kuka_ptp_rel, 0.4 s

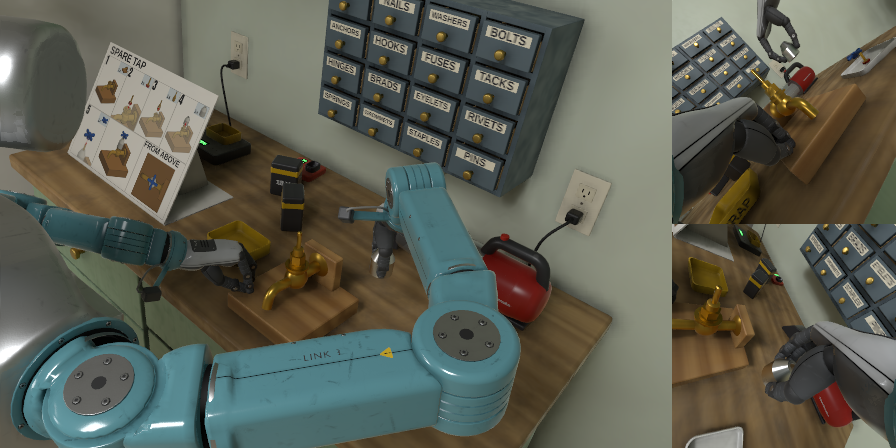R joints 110 49 -95 96 89 -58 16, 569 -196 166, 0 0 -100, 83 55 0, 32, tips 15 22 124, 24 68 125, 6 69 126. L joints 51 33 -70 129 2 -66 58, 461 8 50, 42 -25 -88, -75 45 -48, 0, tips 14 -47 122, 20 -53 126, 4 -49 125. Torso joints 305. Base. Camera -94 -546 713, 69 47 -55, 61 -78 11

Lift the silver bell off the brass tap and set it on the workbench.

R: PTP_REL {A1 -2.60, A2 2.96, A3 -5.21, A4 -0.85, A5 -17.45, A6 -0.81, A7 27.93}
R: GRIP(16.9)
L: PTP_REL {A1 0.17, A2 0.00, A3 0.08, A4 0.21, A5 0.18, A6 -0.25, A7 -0.05}
SET_torso({t1 -1.4})
